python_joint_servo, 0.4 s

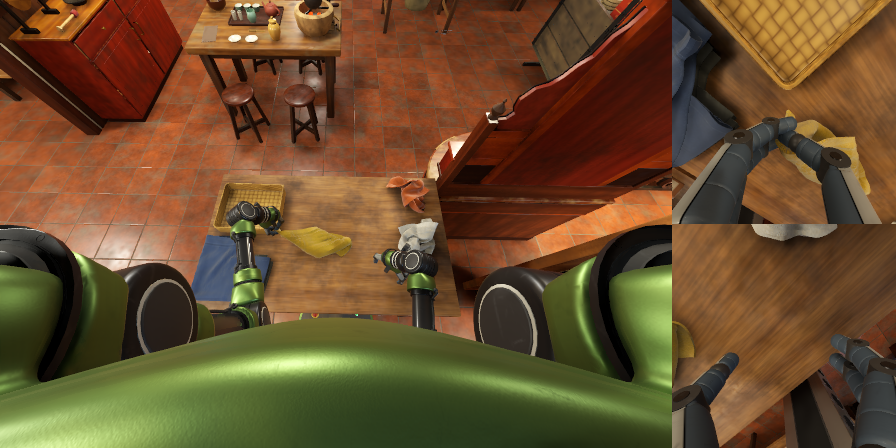R joints 9 -32 117 33 -68 114, 285 -204 938, -4 -5 -100, -64 -76 7, 100, tips 0 -59 145, 12 58 147, -12 58 147. L joints 15 -5 94 37 -74 109, 464 256 927, 0 0 -100, 64 -77 0, 0, tips 0 -1 143, 12 5 143, -12 -6 147. Torso joints 828. Base. Head 0 66. Camera 91 0 1811, 41 0 -91, 0 -100 0
right.servo_j([0.150, -0.559, 2.045, 0.571, -1.185, 1.982])
right.gripper.move(0.100)
right.move_thumb(0.000, -0.059, 0.145)
right.move_index(0.012, 0.058, 0.147)
right.move_middle(-0.012, 0.058, 0.147)
left.servo_j([0.257, -0.082, 1.638, 0.652, -1.283, 1.902])
left.gripper.move(0.000)
left.move_thumb(0.000, -0.001, 0.143)
left.move_index(0.012, 0.005, 0.143)
left.move_middle(-0.012, -0.006, 0.147)
torso.move(0.828)
base.move(0.000, 0.000, 0.000)
head.move(0.000, 1.149)

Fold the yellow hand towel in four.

right.servo_j([0.101, -0.533, 2.011, 0.629, -1.145, 1.974])
right.gripper.move(0.078)
right.move_thumb(0.000, -0.046, 0.146)
right.move_index(0.012, 0.046, 0.147)
right.move_middle(-0.012, 0.048, 0.147)
left.servo_j([0.256, -0.082, 1.639, 0.650, -1.283, 1.904])
left.gripper.move(0.001)
left.move_thumb(0.000, -0.028, 0.123)
left.move_index(0.012, 0.022, 0.132)
left.move_middle(-0.012, 0.024, 0.130)
head.move(0.002, 1.149)
